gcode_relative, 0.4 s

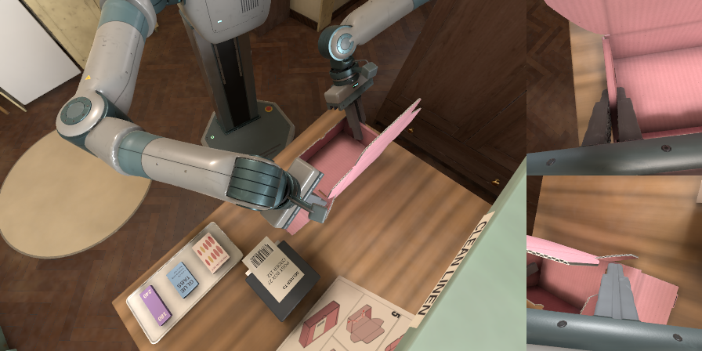R 748 -127 82, 10 53 -84, 30 -83 -48, 0. L 627 115 33, 54 12 -83, 20 -98 -1, 9. Base. Camera 870 -313 633, -41 18 -89, 51 86 -6

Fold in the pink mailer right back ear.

T1 G91 G1 X18.6 Y16.7 Z-38.5 A0.4 B-0.1 C-0.2 S0.0
T2 G91 G1 X0.3 Y0.6 Z-0.3 A0.0 B0.0 C0.0 S6.6
